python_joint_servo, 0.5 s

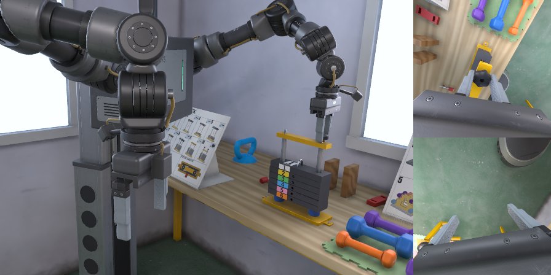R joints -13 109 8 117 -76 14 122, 354 -550 1015, 0 0 -100, 0 100 0, 110. L joints 119 7 -128 83 -59 32 -34, 591 118 1034, 0 0 -100, -34 -94 0, 35. Torso joints 743. Base. Camera 657 -1067 1308, -34 91 -25, 93 36 3
right.servo_j([-0.231, 1.905, 0.136, 2.037, -1.327, 0.242, 2.128])
right.gripper.move(0.110)
left.servo_j([2.069, 0.114, -2.235, 1.442, -1.026, 0.562, -0.595])
left.gripper.move(0.035)
torso.move(0.743)
base.move(0.000, 0.000, 0.000)

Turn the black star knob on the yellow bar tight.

right.servo_j([-0.227, 1.903, 0.134, 2.040, -1.329, 0.240, 2.129])
left.servo_j([2.078, 0.114, -2.246, 1.455, -1.011, 0.560, -1.707])
left.gripper.move(0.027)
